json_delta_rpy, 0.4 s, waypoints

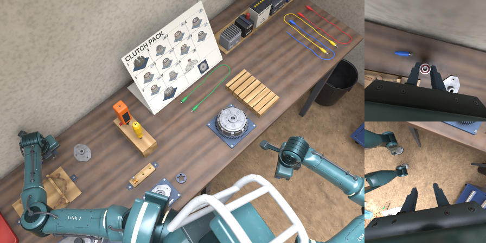R 384 -135 157, 2 1 -100, 100 0 2, 40. L 222 732 39, 9 12 -99, 87 -49 2, 27. Base. Camera -56 35 1328, 40 16 -90, 30 -95 -4

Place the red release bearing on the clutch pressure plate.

{"left": {"position": {"x": 32.3, "y": -119.4, "z": 95.7}, "rotation": {"roll": -0.4, "pitch": 0.3, "yaw": -0.5}, "grip": 0.00}, "base": {"forward": 0.1, "left": 0.0, "turn_left": 0.0}}
